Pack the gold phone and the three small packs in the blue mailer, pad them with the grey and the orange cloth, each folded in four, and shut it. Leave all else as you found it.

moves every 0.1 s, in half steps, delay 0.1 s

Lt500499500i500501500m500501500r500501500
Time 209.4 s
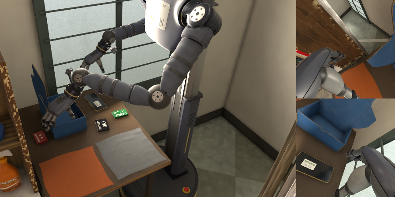C538 R437731600500600500414500449096t515488623i521606624m504606625r487607622l472604602e522671658 L419713482500600500586500551096t515512623i521394624m504394625r487393622l472396602e518668471

R503508488500498500500 L516504502t500491501i500509501m500509500r500509500l500507504
R508522469501496503500 L542508504500502500500t500488501i500513501m500512500r500512500l500509505
R516534450503492503500 L569514505500504500500t500486501i500513501m500512500r500512500l501509504
R521544437503490503500 L593518506500504500500t500487500i500512500m500512500r500512500l501510504
R518540440502490505500 L605522508498504499500t500488500i500511500m500512500r500512500l500508502
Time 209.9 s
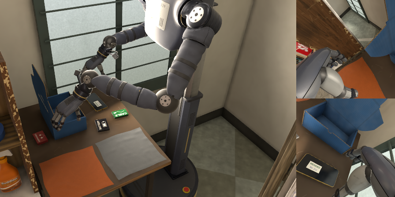C538 R439737592499600501416500445096t515488623i521606624m504606625r487607622l472604602e523674654 L430715483500600500587500549074t515497625i521410626m504407625r488407622l472406607e526671469

R515532454501492503500 L608524512498506499500t500499500i500504500m500507500r500507500l500507501e593510473
R509520473 L606524511498506499500t500487500i500504500r500506500l500506500e596502472
R502508490 L606522511498506499500t500497500i500504500m500504500e596496477
R501500498499500502500 L606522511500506500500t500497500r500503500l500503500e595492480
L606522511500506500500t501490498i500507499m500505499e594486482
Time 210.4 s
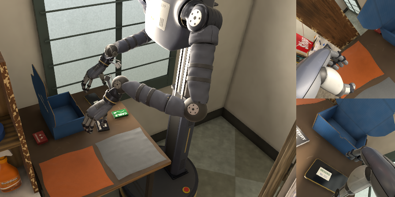C538 R442743583497600502419499442096t515488623i521606624m504606625r487607622l472604602e524679646 L459722486499600498589501545051t515485625i521420626m504418625r488419622l473417609e552673462

L608522512t502475495i500513498m500507499r500501500e590478485
L608524512499504497500t500502500i500499500m500501500
L606524511499506497500i500494501m500498501
L604524510498506499500t499515502
L604522510498506499500
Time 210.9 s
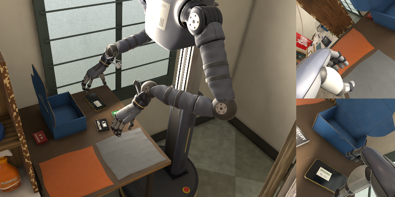C538 R442743584496600502419498442096t515488623i521606624m504606625r487607622l472604602e524678646 L488728488500600497591501540045t515482624i521422625m504421625r488420622l473418609e577667458

L602522510500506500500
L586518507500504500500
L562514506e534466492
L537508504
hold
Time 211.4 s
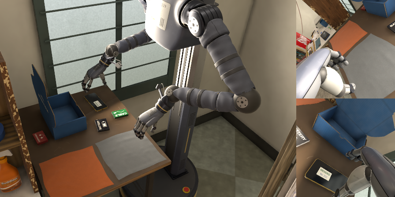C538 R442742584496600502419498442096t515488623i521606624m504606625r487607622l472604602e524678646 L511732491499600496593502537049t515486624i521421626m504421626r488420622l473418609e594656456

hold
L498500499500502500500
R500500500
hold
R500506500e498508499 L500506500e500508500
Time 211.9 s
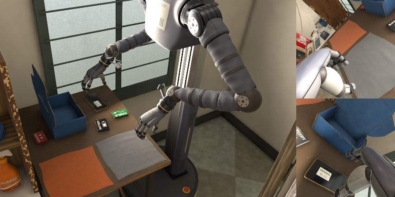C538 R442743584496600502419498442096t515488623i521606624m504606625r487607622l472604602e524678646 L511733491499600496593502536049t515486624i521421626m504421626r488420622l473418609e595654456

R500520500e500522500 L500520500e500522500
R500536500e500536500 L500536500e499538502
R500546500e499544497 L500546500e499546502
R500548500e499546497 L500548500e499548502
R500544500e498544499 L500544500e500544500
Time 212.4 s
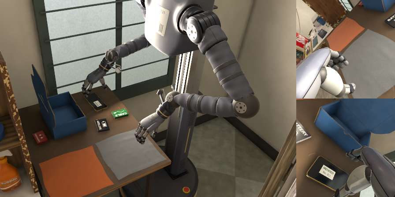C538 R442750584496600502419498442096t515488623i521606624m504606625r487607622l472604602e524685646 L511740491499600496593502536049t515486624i521421626m504421626r488420622l473418609e595661456

R500532500e499538502 L500532500e501536498
R500514500e500520500 L500514500e501520498
Le500504500
hold
hold
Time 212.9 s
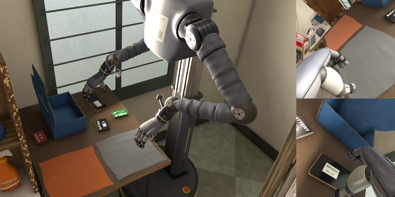C538 R442757583496600502419498442096t515488623i521606624m504606625r487607622l472604602e524693646 L511747491499600496593502536049t515486624i521421626m504421626r488420622l473418609e595669456

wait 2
R500504500
R500510500
R500512500
R499512502
R499512502
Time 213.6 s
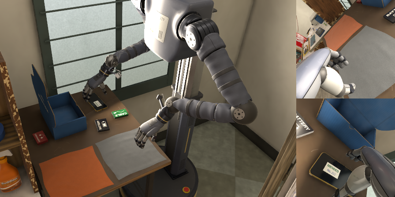C538 R442758583496600502419498442096t515488623i521606624m504606625r487607622l472604602e524693645 L511747491499600496593502536049t515486624i521421626m504421626r488420622l473418609e595669456

R500512500501498498500
R500512500
R499512502
R500510500
R500510500
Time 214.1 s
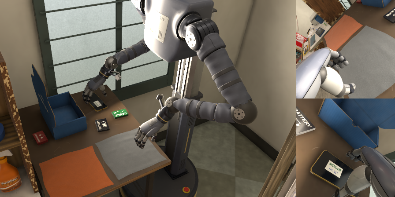C538 R442762584497600502419499441096t515488623i521606624m504606625r487607622l472604602e523693645 L511747491499600496593502536049t515486624i521421626m504421626r488420622l473418609e595669456

R500512500
R500510500
R500508500
R500508500
R500508500
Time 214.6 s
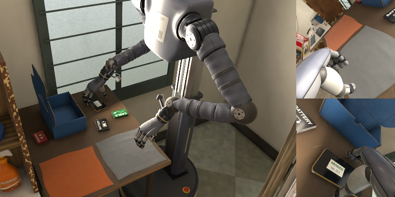C538 R442764584497600502419499441096t515488623i521606624m504606625r487607622l472604602e523694645 L511747491499600496593502536049t515486624i521421626m504421626r488420622l473418609e595669456

R500508500
R500506500
R500506500
R500506500
R500506500
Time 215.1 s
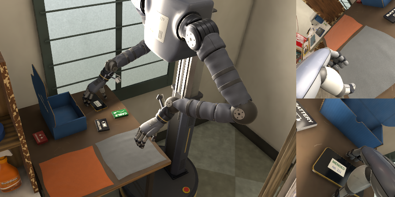C538 R442766584497600502419499441096t515488623i521606624m504606625r487607622l472604602e522694644 L511747491499600496593502536049t515486624i521421626m504421626r488420622l473418609e595669456

R500500500
hold
hold
hold
hold
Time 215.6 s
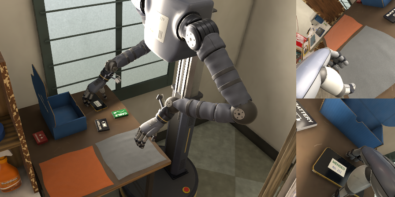C538 R442766584497600502419499441096t515488623i521606624m504606625r487607622l472604602e522694644 L512747491499600496593502536049t515486624i521421626m504421626r488420622l473418609e595669456

hold
hold
R500502500
R502504501
R502506501
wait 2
R500504500t500508501i500492501m500491500r500492500l500494503
Rt500512501i500488501m500487500r500488500l500491505
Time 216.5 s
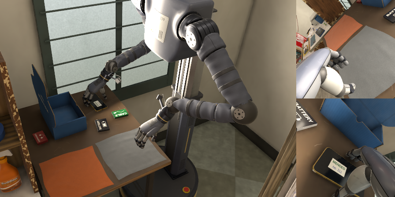C538 R442767584496600502419498441096t515488623i521605624m504606625r487606622l472604602e522694644 L512747491499600496593502536049t515486624i521421626m504421626r488420622l473418609e595669456

Rt500513501i500487500m500487500r500488500
Rt500515501i500488500m500487501r500488500l501494503
Rt500515500i500488500m500487500r500488500l501491503
Rt501507500i500499500m500497500r500495500
Rt501508501i500498500l500497501
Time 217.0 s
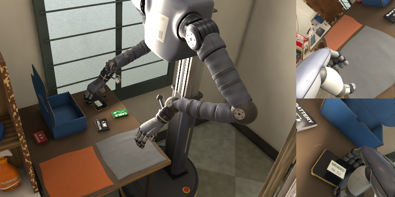C538 R442766583497600502419499441072t514501624i521588625m504589625r488587622l473591608e522694644 L512747491499600496593502536049t515486624i521421626m504421626r488420622l473418609e595669456

Rt501516501i500493500m500501500r500498500
Rt502522500i500490500m500497500
Rr500497500
R499500502t502524499i500486500m500494500r500497500l499498499
R499486502
R497462497t501523498i499485499r500496500l500498499
R493436491m500494499
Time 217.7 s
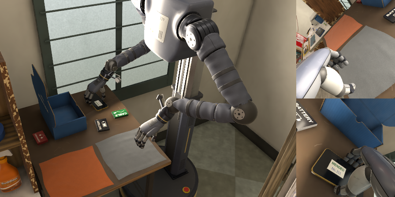C538 R442766584498600502419499441068t515505625i521587625m504588625r487586622l473585610e522694645 L512747491499600496593502536049t515486624i521421626m504421626r488420622l473418609e595669456

R479426476499502502500m500493499r500497500
R460428455
R447434439500504500500e436530467
R442436435e425530463
R440442434502504501500e428530444
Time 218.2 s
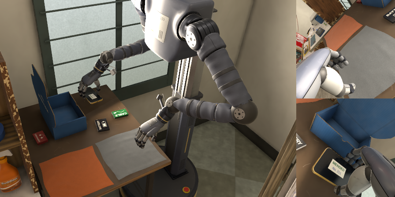C538 R434747575497600502418498442068t515505624i521587625m504588625r487583622l473584609e515697641 L512747491499600496593502536049t515486624i521421626m504421626r488420622l473418609e595669456

R440448430500504500500e418526442
R437462427500504500500t499523498r500498500e407518447
R434476423499504502500e410510439
R432492422499504502500e411502444
R434508423500504500500e417496444
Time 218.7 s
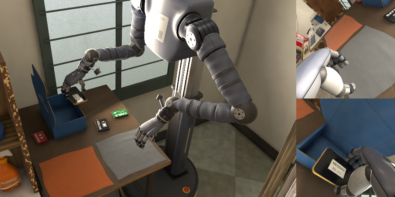C538 R417736556497600503416499445068t514505624i521587625m504588625r487583622l473584609e493703625 L512747491499600496593502536049t515486624i521421626m504421626r488420622l473418609e595669456

R446534441500504500500e433490464
R469564466e466494484
R488584487e495500491
R501590498e510504491
R504582502e506502496
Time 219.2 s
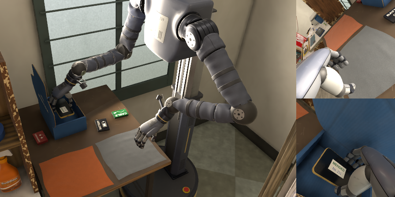C538 R405748542497600503415499448068t514505624i521587625m504588625r487583622l473584609e478702616 L511747491499600496593502536049t515486624i521421626m504421626r488420622l473418609e595669456

R504566502e493498506
R502546501e488496508
R501532503e495498502
R501518503e501500498
Re501500498
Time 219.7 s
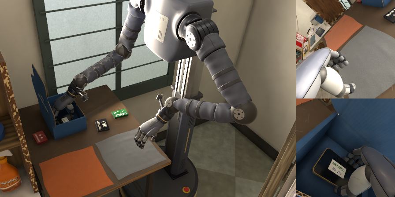C538 R406764542497600503415499448068t514505624i521587625m504588625r487583622l473584609e477702616 L511747491499600496593502536049t515486624i521421626m504421626r488420622l473418609e595669456

hold
hold
R500502500t501517500i500489500m500495500r500498500
Rt500506500i500496500m500498500r500499500
Rt500499500i500501500m500501500r500501500l500501500
Rt500498500i500502500m500502500r500503500l500503500
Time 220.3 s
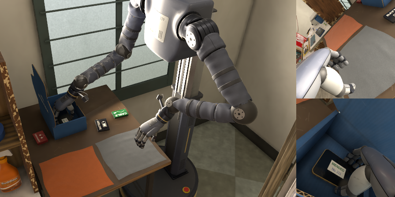C538 R406765542496600503415498448069t513504624i521588625m504588626r487583621l473584609e477702616 L512747491499600496593502536049t515486624i521421626m504421626r488420622l473418609e595669456

Rt500497500i500503500m500503500r500504500l501502500
Rt500497500i500504500m500504500r500506500l500504500
Rt501494500i500507500m500507500r500514500l500509498
Rt501496500r500515500
Rt501498500r500508500l500506497
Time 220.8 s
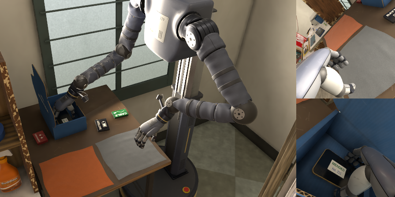C538 R406765542497600503415498448083t514497624i521595625m504595626r487595622l473593608e477702616 L511747491499600496593502536049t515486624i521421626m504421626r488420622l473418609e595669456

Rt501500500r501500500
Rr500498500
Rr500498500
R500494500
R500476500
R499452502
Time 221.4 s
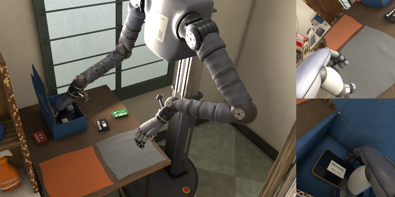C538 R406764542497600503415499448085t515497624i521597625m504597626r487597621l473594607e477702616 L511747491499600496593502536049t515486624i521421626m504421626r488420622l473418609e595669456

R499428502
R500410500500502500500
R504402502
R514406508
R540432525
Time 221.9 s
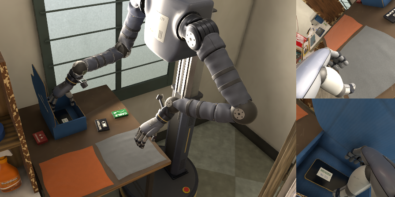C538 R406742543496600502414498448085t515497624i521597625m504597626r487597621l473594607e476701619 L511747491499600496593502536049t515486624i521421626m504421626r488420622l473418609e595669456

R565462542e534500553
R577484549
R576496546
R561500536
R541500526
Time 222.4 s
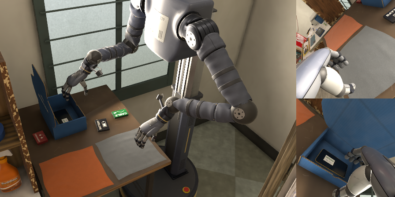C538 R424734554496600502414498448085t515497624i521597625m504597626r487597621l473594607e486701632 L512747491499600496593502536049t515486624i521421626m504421626r488420622l473418609e595669456

R521502513
hold
hold
hold
hold
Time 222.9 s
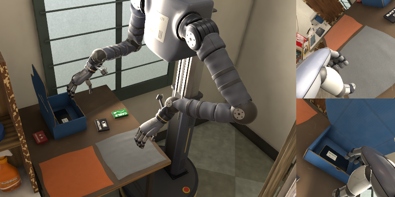C538 R428734556496600502414498448085t515497624i521597625m504597626r487597621l473594607e491700636 L511747491499600496593502536049t515486624i521421626m504421626r488420622l473418609e595669456

R504502500501498498500
R513508501503492497500e503500503
R523516503506482496500e508498508
R533524503509472493500e511498509
R543530505512464492500e514498512
R553534507510456491500e517496516
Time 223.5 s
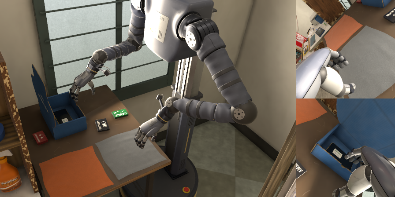C538 R431737556499600506420502440085t515497624i521597625m504597626r487597621l473594607e492700637 L511747491499600496593502536049t515486624i521421626m504421626r488420622l473418609e595669456

R562536508510450491500e521496517
R570538509508444490500e523494518
R574536509506440490500e523494518
R576532510503438493500e523492518
R576530510499438493500e524492521
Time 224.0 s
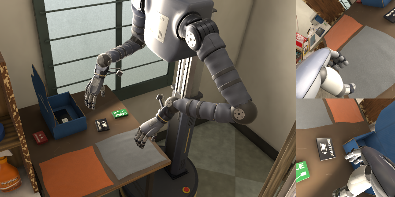C538 R450747559502599516461515409085t515497624i521597625m504597626r487597621l473594607e497699642 L511747491499600496593502536049t515486624i521421626m504421626r488420622l473418609e595669456

R574526509494440493500e524490521
R570520509489444495500e523490518
R564516507486448497500e523490518
R556512506486454498500e517492516
R549508503486462498500e516492513
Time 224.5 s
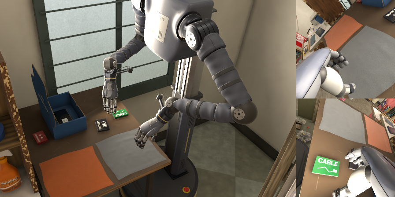C538 R470754561499600509514510402085t515497624i521597625m504597626r487597621l473594607e504696647 L512747491499600496593502536049t515486624i521421626m504421626r488420622l473418609e595669456

R542506504487470499500e514492512
R532504502489476500500e511494509
R522502500491484501500e506496507
R511500500496492500500e503498503
hold
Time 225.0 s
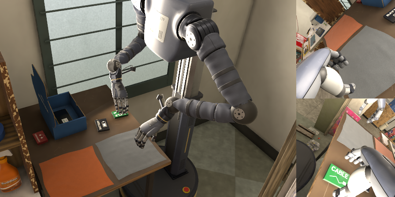C538 R480755561498600498539499408085t515497624i521597625m504597626r487597621l473594607e507694650 L512747491499600496593502536049t515486624i521421626m504421626r488420622l473418609e595669456

R500500500
R500500500500500500500
hold
R500504500t500506500i500495500m500495500r500494500l499497501
R501522498
R501538498t500505500i500495500m500495500r500494500
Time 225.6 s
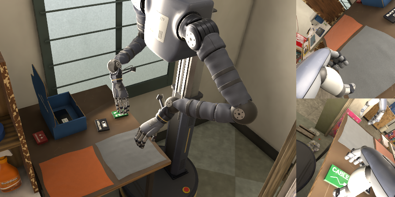C538 R480756561498600497541498409079t515500624i521594625m504594626r487594621l473590609e507694650 L512747491499600496593502536049t515486624i521421626m504421626r488420622l473418609e595669456

R501542498500498500500t500501500i500499500m501500500
R500536500t500507501i500496501m500498500
R500528500t500502500i500498500m500497500
R500520500t500508500i500496500m500498500
R500510500t501515500i500493500m500496500
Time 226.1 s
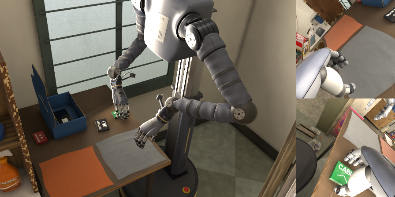C538 R481766561498600497542498409068t515506625i521589626m504590626r488590621l473587610e507695648 L511747491499600496593502536049t515486624i521421626m504421626r488420622l473418609e595669456

Rt500498500i500501500m500499500
hold
hold
Rt500503500i500496500m500495500r500495500l499498500
Rt500511500i500489500m500488500r500488500l499491500
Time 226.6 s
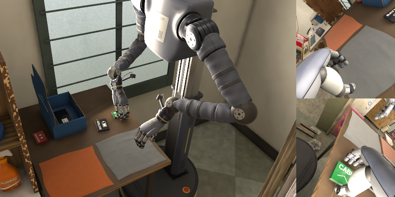C538 R481766560497600498542499409067t515507625i521589626m504588626r488590621l473587610e507696647 L512747491499600496593502536049t515486624i521421626m504421626r488420622l473418609e595669456

Ri500489500m500488500r500488500
Rt500511500i500489500m500488500r500488500
Rt500510500i500495500m500494500r500495500l500495499
Rt500506500i500494500m500499500r500495500l500498499
Rt500504499i500498499m500498499r500495500l500494500
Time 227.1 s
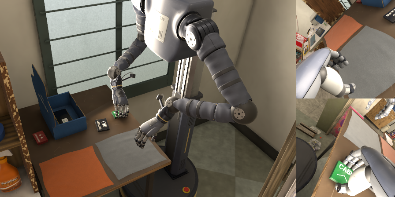C538 R480766561497600498542499409048t515512625i521575626m504574626r488574621l472576609e506696648 L512747491499600496593502536049t515486624i521421626m504421626r488420622l473418609e595669456

Rt500511499i500495499m500496499l500496500
Rt501518497i500493498m500495498r500498500
Rt501519498r500498499
R500502500t501520498i500492499m500494499l500497500
R502486501
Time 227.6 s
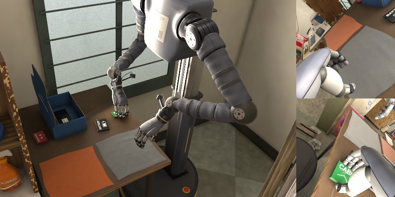C538 R480766561497600498542499409045t515513624i521573625m504573625r487572622l472571609e506696648 L512747491499600496593502536049t515486624i521421626m504421626r488420622l473418609e595669456

R498468499498502499500t500519497e508496506
R486448498498508499500i500490498m501493498
R472440495498516499500
R451450493500526500500
R435466490500534500500
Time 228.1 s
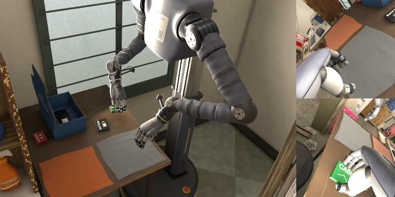C538 R476755560497600497534498406044t516514624i521573625m504573626r487572621l472569609e507695649 L512747491499600496593502536049t515486624i521421626m504421626r488420622l473418609e595669456

R427472487500538500500e505514472
R427472487500538500500e506516466
R429470488500538500500e502516464
R428470490502538501500
R428472490502538501500
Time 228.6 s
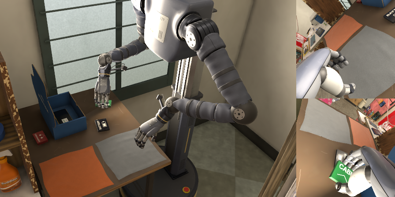C538 R457747557497600498499498400044t516514624i521573625m504573626r487572621l472569609e508698642 L512747491499600496593502536049t515486624i521421626m504421626r488420622l473418609e595669456

R427472489499538502500
R427472487499538502500e475512470
R429470488500538500500e466510471
R428470490500538500500e465510468
R428472490500538500500e460508471
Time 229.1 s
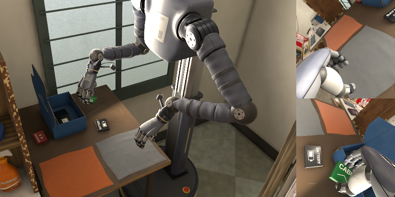C538 R439740554496600499467498406044t516514624i521573625m504573626r487572621l472568609e502702632 L512747491499600496593502536049t515486624i521421626m504421626r488420622l473418609e595669456

R429474488502538501500e455506473
R429474488501538503500t498518497r501498500e452502474
R427480487499538502500e454502470
R429492488500538500500e454500470
R429504488500538500500e455498468
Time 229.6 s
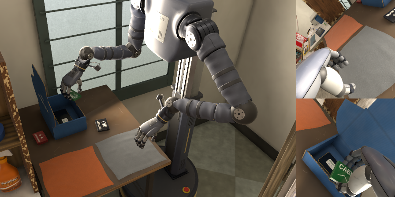C538 R417733551496600501433498426044t514513624i521573625m504573626r488573622l472569609e490703624 L511747491499600496593502536049t515486624i521421626m504421626r488420622l473418609e595669456

R430518491500536500500t500519497i499492499r500497499e457496474
R443546492499530502500e462494487
R457572493499522502500e475494492
R477590497499512502500e495500491
R494592500
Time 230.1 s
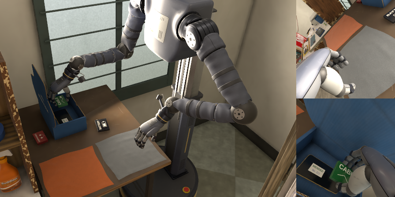C538 R401744549497600502415498447044t514514624i521573626m504573626r488573621l472568609e480702618 L511747491499600496593502536049t515486624i521421626m504421626r488420622l473418609e595669456

R504578500
R504560500e497498501
R502542501t501519497m500493498e488496508
R499526502e488496508
R499512502500500500500
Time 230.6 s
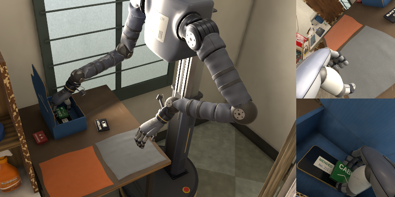C538 R401762549496600502415498447044t515514624i521573626m504573626r488573621l472568609e479702618 L512747491499600496593502536049t515486624i521421626m504421626r488420622l473418609e595669456

hold
R500500500
hold
Rt500513499i500494499m500495499r500498500
Rt500504500i500498500m500499500r500499500
